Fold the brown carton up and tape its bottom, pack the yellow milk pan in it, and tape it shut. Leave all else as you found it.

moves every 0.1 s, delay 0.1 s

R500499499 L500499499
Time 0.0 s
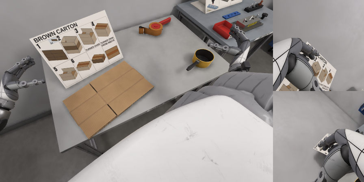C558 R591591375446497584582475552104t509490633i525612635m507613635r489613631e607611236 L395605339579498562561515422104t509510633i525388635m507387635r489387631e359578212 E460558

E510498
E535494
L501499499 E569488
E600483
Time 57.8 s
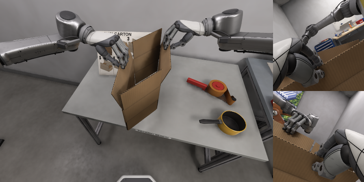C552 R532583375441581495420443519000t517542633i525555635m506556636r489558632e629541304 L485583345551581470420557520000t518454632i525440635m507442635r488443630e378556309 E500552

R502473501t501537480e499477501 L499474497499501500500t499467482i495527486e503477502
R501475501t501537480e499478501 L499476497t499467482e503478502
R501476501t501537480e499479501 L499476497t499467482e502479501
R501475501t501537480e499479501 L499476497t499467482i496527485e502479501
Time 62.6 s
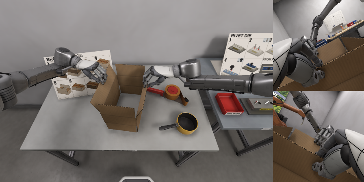C552 R512632363442581491419443512000t517542633i524556636m506555635r489555629e617576310 L453632369553580473420558513000t518455633i525442635m504441635r489441632e389582310 E500552

R502502499t500499500i501500500m500501500r500501500 L500503498500499501500t498468483
Ri502500500 Lt498467482m499515491
Rt500499500i501500500m500500499r500500499 Lt498467482m495514492
Rt500499500m500500499r500500499 Lt498467483i495524487
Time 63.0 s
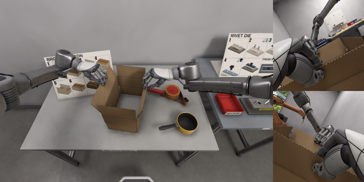C552 R512636363442581491419443512001t517541633i524559636m506557636r489557630e616577310 L453635369553580474419558513000t518455633i525442634m510442635r490441631e389583310 E500552

Rt499496500i500502499m499502499r500503499 Lt498467483
Rt499492500i500510499m500509499r500507500 L500502499t498467483m501516491
Rt498490501i500515499m500514499r500512501 Lt498467482i496525486
Rt498489500i500515497m501516498r500515501 Lt498467482
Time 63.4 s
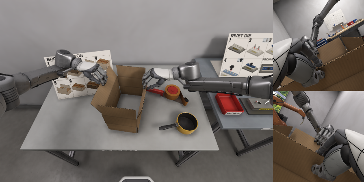C552 R512636364442581491419443512009t516537633i525563636m505562636r489562630e617577310 L452635369553580474419558513000t518455633i524442634m503442635r489441631e389583311 E500552

Rt498489500i499514497m501517498r500517500 Lt498466482m504516491r500509496
Rt498489500i499514497m501513499r500518499 Lt498466482
Ri500511498m500505501r500507500 Lt498466482
Rt499497500i500505500m500499501r500499501 Lt498466482i496524487m498514492
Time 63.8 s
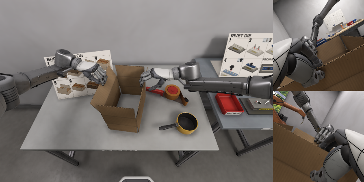C552 R513636364442581491419443513043t514524634i524583633m506582633r489583630e617577310 L452635369553581474419558513000t518455633i524442634m507442635r488441631e389583311 E500552

Ri501496502m500497501 Lt498466482m497513493r501510495
Ri501493503m500498501 Lt498466482
Ri501493502 Lt498466482m499514492
Ri500494501 Lt498467482
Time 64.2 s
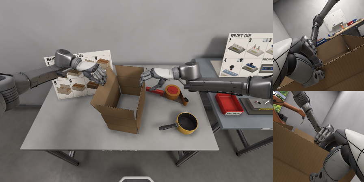C552 R513636364442581491419443512047t514520634i525585634m506581635r489582631e617577310 L452635369553581474419557513000t518455633i524442634m507442635r489441631e389583311 E500552

Ri500495501 Lt498467482r500509495
Lt500471486i497518491m500511494r500506497
Lt495485495i500500499m500505496
Ri499497500 Lt490517504i503464501m502475501r500487501
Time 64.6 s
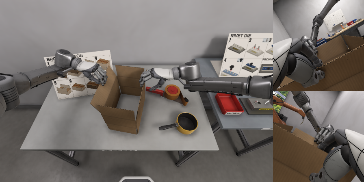C552 R513636364442581491419443513044t514520634i525581636m506581635r489582631e617577310 L452635369553581474419557513000t518455633i524442634m506442635r489441631e389583311 E500552

Lt487561497i504430488m502438494r499453498
R500500499 Lt488577488i501428480m501425481r500432486
Ri500500499 Lt492563479i498455480m499442476r500435476
Ri500502500 Lt496533481
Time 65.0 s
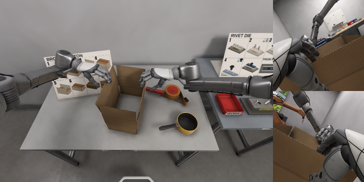C552 R513636363442581491419443513043t514520634i524579636m506581635r489582631e617577309 L452636369553581474419557513080t512491637i527390632m508399635r489410633e389583310 E500552

Li499492493
Lr500495496
Ri500499500m500499500r500499500 Lt500499500i500501501m500502501r500501501
R499499498499500496500t500501500i500498499r500498500 L504498499501500504500t501494504i500507507m500506505r500506505
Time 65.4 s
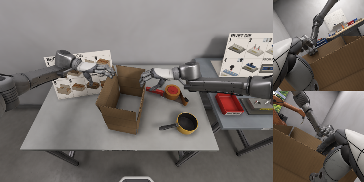C552 R513636363442581491419443512044t514520634i524580636m506581635r489582631e617577309 L453636369553581474419557512104t506539615i525359613m506357613r489357609e389583310 E500552

R497498497499501492500t500507499i500494499m500498499r500496500 L507497500502501508500t501492508i500510510m500509508r500509508
R496496497499501489500t500502500i500498500m500498500r500498500 L509497500502501511500t501489509i500511509m500510509r500511510
R496497496498501488500t500502500m500499500r500497500 L509497500502501512500t501488507i500511508m500511509r500511509
R496497496498501488500t501513498i500493499m500495499r500498500 L509497500502501512500t501488505i500511508m500511509r500511509
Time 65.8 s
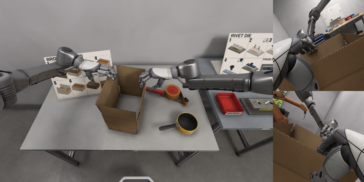C552 R512636363450586491414451514037t514524633i524576635m506579635r489578631e616571312 L455636369545586475414549514104t506530623i525368622m506366620r489366617e389580311 E500552

R496497496498501488500t500500501i500498500m500498500r500498500 L509497501503501512500i500511508m500511509r500511508
R496497496498501488500t500501501i500498500m500496500r500497500 L509497500503501511500i500511507m500511507r500511507
R496497496498501489500t499501500i500498500m500499500 L509496500502501511500t500498500i500511506m500511506r500511506
R497497497499500492500t500499500i501500500m500500501r500499500 L506498499501501508500t500497501i500511503m500511503r500511503
